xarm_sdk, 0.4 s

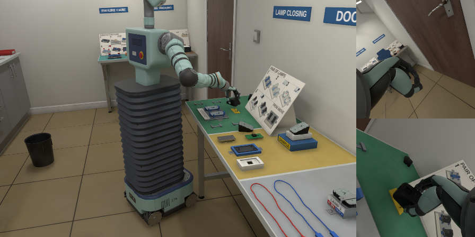R 323 -421 74, 19 -13 -97, 98 -1 20, 41, tips 12 11 104, 18 65 105, 3 65 105. L 515 320 118, 33 5 -94, -64 -72 -27, 0, tips 15 -33 90, 17 -42 91, 6 -37 57. Base. Camera -877 -1592 652, 52 77 -38, 82 -57 -4
right.set_servo_cartesian([322.8, -421.2, 73.8, 168.6, 7.3, 87.7])
right.set_gripper_position(435)
right.move_thumb(12.4, 11.3, 104.4)
right.move_index(17.7, 65.1, 105.2)
right.move_middle(2.9, 65.2, 104.9)
left.set_servo_cartesian([515.0, 320.0, 118.3, -164.1, -11.9, -45.2])
left.set_gripper_position(0)
left.move_thumb(14.7, -32.8, 89.9)
left.move_index(16.7, -42.1, 90.7)
left.move_middle(5.7, -37.1, 56.9)
base.move(0.0, 0.0, 0.0)

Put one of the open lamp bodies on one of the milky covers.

right.set_servo_cartesian([265.2, -444.0, 73.6, 169.0, 12.1, 112.7])
right.set_gripper_position(280)
right.move_thumb(16.4, 47.3, 93.4)
right.move_index(17.2, 40.6, 98.2)
right.move_middle(3.1, 52.6, 101.1)
left.move_thumb(15.3, -34.7, 89.0)
left.move_index(16.5, -40.4, 90.3)
left.move_middle(5.7, -37.3, 56.4)
